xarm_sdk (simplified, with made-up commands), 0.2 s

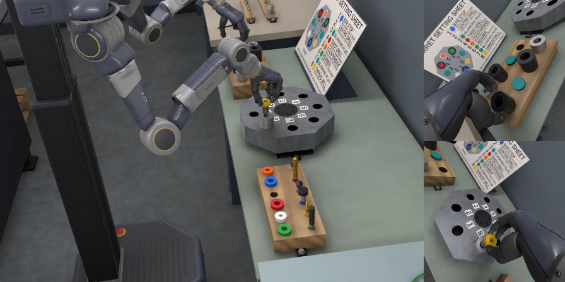R 505 -64 953, 0 0 -100, 86 50 0, 20, tips 15 29 124, 25 65 126, 5 63 125, -10 43 56, -22 42 51. L 470 480 906, 0 -1 -100, -87 50 -1, 55, tips 15 -12 124, 24 -82 125, 6 -82 126, -10 -41 66, -21 -39 59. Base. Camera 302 -1462 1820, 2 81 -58, 99 -8 -9
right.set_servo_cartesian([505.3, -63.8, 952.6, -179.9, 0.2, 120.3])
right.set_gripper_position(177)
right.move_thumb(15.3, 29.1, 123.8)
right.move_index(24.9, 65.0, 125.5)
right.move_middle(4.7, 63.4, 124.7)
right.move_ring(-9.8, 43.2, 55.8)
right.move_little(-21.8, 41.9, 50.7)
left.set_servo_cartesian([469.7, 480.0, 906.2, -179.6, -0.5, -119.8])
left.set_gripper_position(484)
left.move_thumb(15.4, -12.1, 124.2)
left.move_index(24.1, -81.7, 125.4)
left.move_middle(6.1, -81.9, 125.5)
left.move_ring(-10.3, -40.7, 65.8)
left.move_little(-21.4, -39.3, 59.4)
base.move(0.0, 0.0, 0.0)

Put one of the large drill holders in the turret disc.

right.set_servo_cartesian([505.3, -64.4, 952.8, -179.9, 0.1, 120.3])
right.set_gripper_position(47)
right.move_thumb(19.3, 65.1, 107.3)
right.move_index(20.8, 43.5, 117.3)
right.move_middle(5.1, 45.8, 116.2)
right.move_ring(-10.1, 42.7, 55.6)
right.move_little(-21.4, 41.9, 50.6)
left.set_servo_cartesian([469.1, 484.0, 885.8, -179.7, -0.2, -119.7])
left.set_gripper_position(482)
left.move_thumb(15.4, -12.4, 124.2)
left.move_index(24.1, -82.0, 125.3)
left.move_middle(6.2, -82.9, 125.5)
left.move_ring(-10.4, -40.8, 65.5)
left.move_little(-21.0, -39.4, 59.3)
base.move(0.1, 0.0, 0.0)
